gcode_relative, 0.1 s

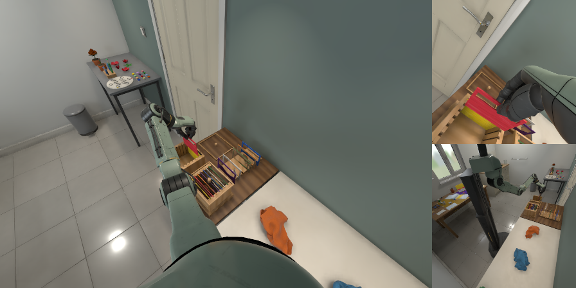R 696 359 234, 3 -13 -99, 84 -53 9, 0, tips 19 48 149, 30 65 150, 8 65 150, -14 52 68. Base. Head 17 47. Camera 106 23 889, 65 19 -74, 29 -96 0

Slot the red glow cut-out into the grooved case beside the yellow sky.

G91 G1 X-0.1 Y0.2 Z-0.6
